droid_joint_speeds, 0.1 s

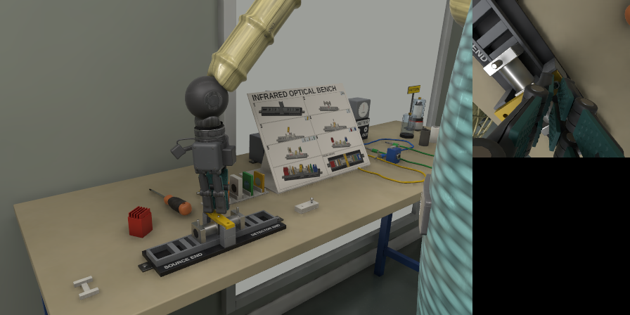R joints 134 42 14 121 106 43 39, 587 -344 79, -6 -2 -100, 18 -98 1, 8. Torso joints 777. Camera 213 299 433, 43 -85 -32, -89 -45 0

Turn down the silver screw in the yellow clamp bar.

[0.09, -0.20, -0.18, -0.02, 0.46, -0.35, 1.69, 0.94, -0.014]
